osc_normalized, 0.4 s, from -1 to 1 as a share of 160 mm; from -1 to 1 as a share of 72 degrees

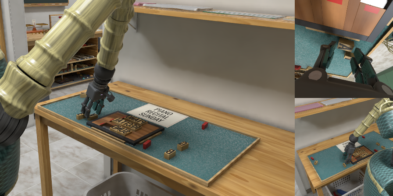R 572 62 53, -2 42 -91, -100 -3 1, 52. Camera -206 -1054 601, 67 66 -34, 71 -70 4

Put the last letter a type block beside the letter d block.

[-0.003, 0.004, -0.002, 0.002, -0.006, 0.007, 0.45]
